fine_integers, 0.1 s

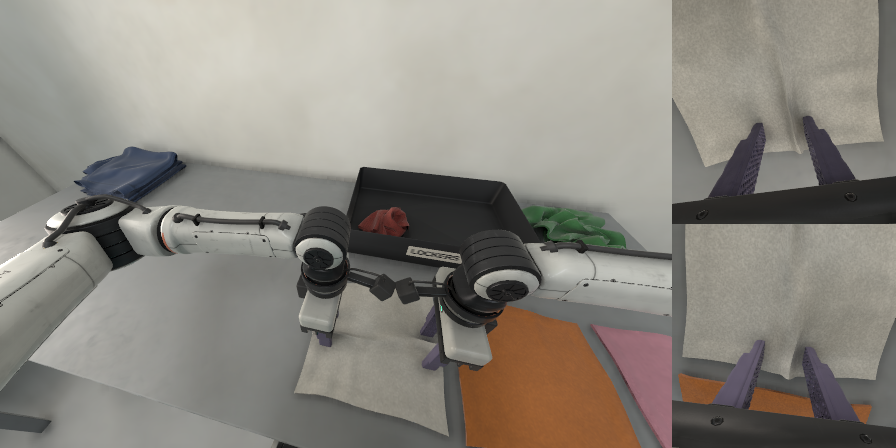R 320 -152 16, 1 0 -100, 99 -12 1, 47. L 340 40 16, 0 -1 -100, -99 12 0, 47. Base. Head 6 43. Camera 152 8 475, 73 7 -68, 10 -100 0
32024,-15215,1578,23456,20829,75,4678,34039,4047,1569,20773,-23513,63,4669,0,0,0,989,7500

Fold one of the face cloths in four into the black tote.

31926,-15223,1378,23476,20799,65,3978,33932,4135,1369,20770,-23508,37,3969,0,5,-2,1007,7491
